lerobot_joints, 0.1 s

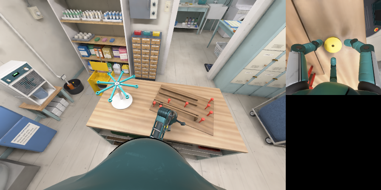R joints 20 4 117 -24 -88 -147, 398 -162 824, 0 1 -100, -51 86 0, 67, tips 0 -42 153, 36 21 153, -37 21 152. Torso joints 655. Base. Head 3 52. Camera 105 4 1543, 62 4 -79, 6 -100 0
{"j1.pos": 20.0, "j2.pos": 3.7, "j3.pos": 117.0, "j4.pos": -24.0, "j5.pos": -88.2, "j6.pos": -146.7, "grip.pos": 46, "thumb_x.pos": 0.0, "thumb_y.pos": -41.6, "thumb_z.pos": 152.5, "index_x.pos": 36.2, "index_y.pos": 20.9, "index_z.pos": 152.6, "middle_x.pos": -36.7, "middle_y.pos": 21.2, "middle_z.pos": 152.1, "t1.pos": 655.2, "forward.pos": 0.0, "left.pos": 0.0, "turn_left.pos": 0.0, "pan.pos": 3.4, "tilt.pos": 51.8}

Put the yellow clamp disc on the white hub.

{"j1.pos": 20.1, "j2.pos": 2.8, "j3.pos": 114.6, "j4.pos": -24.0, "j5.pos": -85.0, "j6.pos": -145.4, "grip.pos": 45, "thumb_x.pos": 0.0, "thumb_y.pos": -41.4, "thumb_z.pos": 152.5, "index_x.pos": 36.1, "index_y.pos": 20.4, "index_z.pos": 152.6, "middle_x.pos": -36.7, "middle_y.pos": 21.8, "middle_z.pos": 152.1, "t1.pos": 655.3, "forward.pos": 0.0, "left.pos": 0.0, "turn_left.pos": 0.0, "pan.pos": 3.3, "tilt.pos": 51.8}
